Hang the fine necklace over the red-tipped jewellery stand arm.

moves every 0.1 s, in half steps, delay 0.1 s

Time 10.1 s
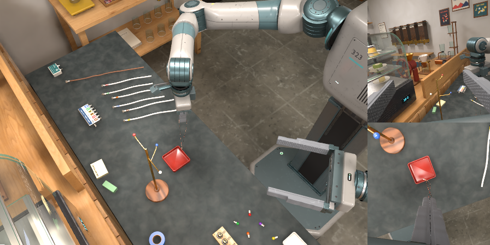C557 R494737408500600500485500599000e507688491 L550670331405507531531500595128e650740293

R457430479500482500500e480438467
R455434475500482500500e480444459
R452438469500484500500e481438455
R450442467500484502500e483448451
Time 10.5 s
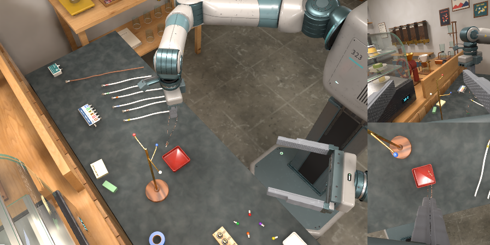C557 R486725405500600500475500597000e504678486 L550670331405507531531500595128e649740293

R450448465500484502500e485452449
R450454465500484502500e487454449
R452462469500484502500e489458451
R454466471500484502500
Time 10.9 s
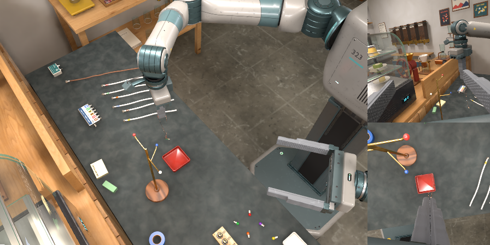C557 R476716398500600500465500594000e502668478 L550670331405507531531500595128e650740293

R457472475500484502500
R459476478500484502500
R461482482500486502500
R463484482500486502500
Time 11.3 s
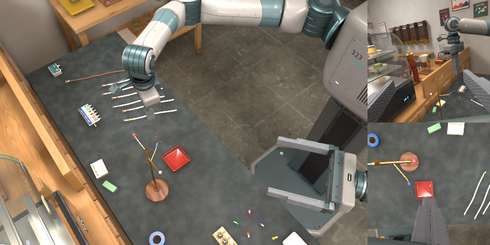C557 R468712394500600500456500590000e500664471 L550670331405507531531500595128e650740293

R465488484500486502500
R467492484500486500500
R467494486500486500500
R467496484500486502500
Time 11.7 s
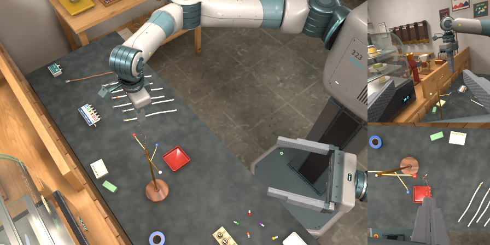C557 R461710391501600500448500586000e500662465 L550670331405507531531500595128e650740293

R467496484500488502500
R469496484500488502500
R471496484500490502500
R473496486500490502500
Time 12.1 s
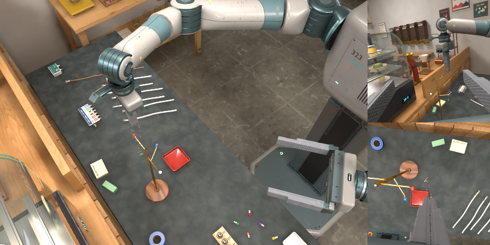C557 R455710388501600500442500581000e500661459 L550670331405507531531500595128e650740293

R479496489
R485496491
R492496494
hold
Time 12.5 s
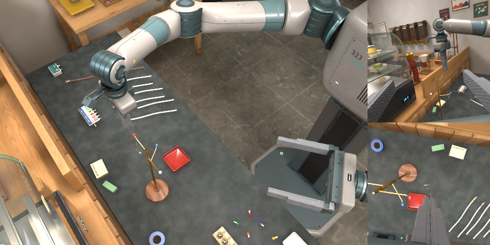C557 R451710386500600500439500579000e500660454 L550670331405507531531500595128e650740293

hold
hold
hold
hold
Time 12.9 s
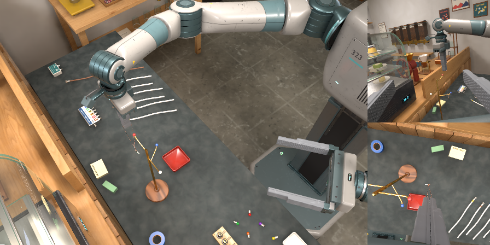C557 R450710386500600500439500579000e500660453 L550670331405507531531500595128e650740293

hold
R506496500
hold
hold
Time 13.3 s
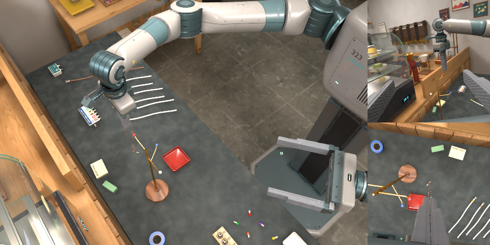C557 R450710385500600500439500579000e500660453 L550670331405507531531500595128e650740293

hold
hold
hold
hold
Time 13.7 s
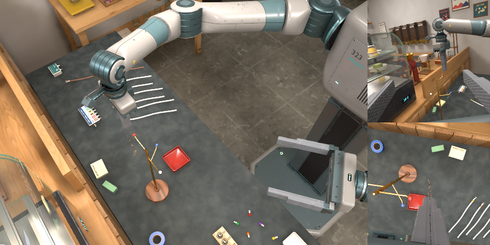C557 R451709386500600500439500579000e500660453 L550670331405507531531500595128e650740293

hold
hold
hold
hold
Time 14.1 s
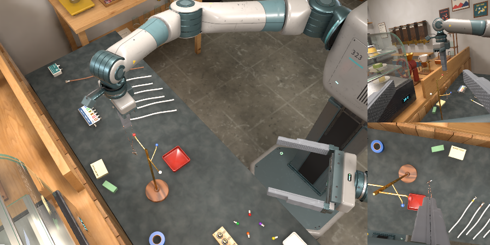C557 R450709386500600500439500579000e500660453 L550670331405507531531500595128e650740293

hold
hold
hold
hold
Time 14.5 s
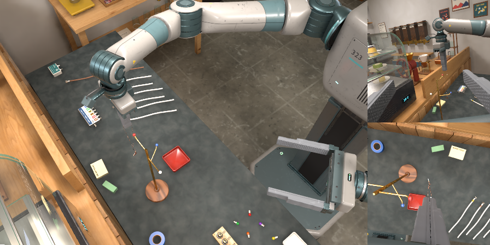C557 R450709385500600500439500579000e500660453 L550670331405507531531500595128e650740293

hold
hold
hold
hold
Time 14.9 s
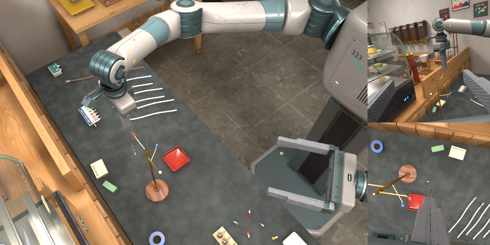C557 R451709385500600500439500579000e500660453 L550670331405507531531500595128e650740293

hold
hold
hold
hold
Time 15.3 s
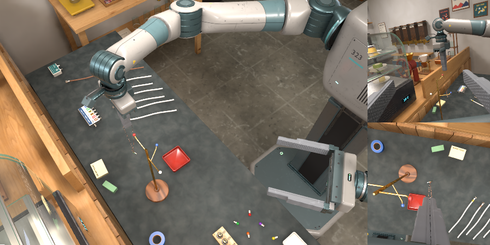C557 R451709385500600500439500579000e500660453 L550670331405507531531500595128e650740293

hold
hold
hold
hold
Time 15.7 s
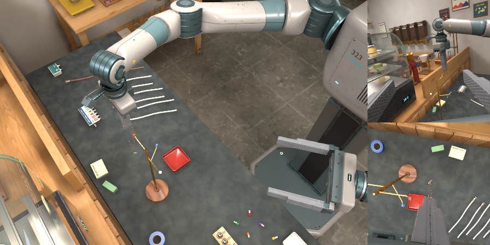C557 R451709385500600500439500579000e500660453 L550670331405507531531500595128e650740293

hold
hold
hold
hold
